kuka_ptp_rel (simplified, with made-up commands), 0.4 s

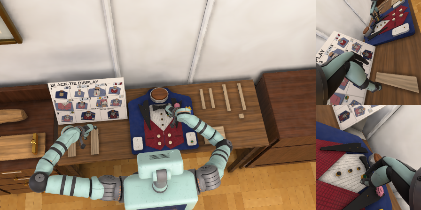R joints 41 39 -34 110 67 -89 49, 500 -117 931, 3 2 -100, 85 52 3, 4, tips 13 28 105, 13 52 106, 5 37 56. L joints 39 105 -48 121 121 -41 -13, 398 338 1001, 0 0 -100, -71 71 1, 44, tips 13 -1 104, 13 -78 105, 5 -36 62. Torso joints 281. Base. Camera -231 86 2761, 40 -7 -91, -11 -99 3

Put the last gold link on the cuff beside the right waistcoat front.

R: PTP_REL {A1 0.43, A2 -2.25, A3 -4.14, A4 4.92, A5 1.62, A6 -0.79, A7 -2.44}
R: GRIP(0.0)
L: PTP_REL {A1 0.03, A2 -0.03, A3 0.01, A4 0.02, A5 -0.08, A6 -0.04, A7 0.11}
L: GRIP(44.3)
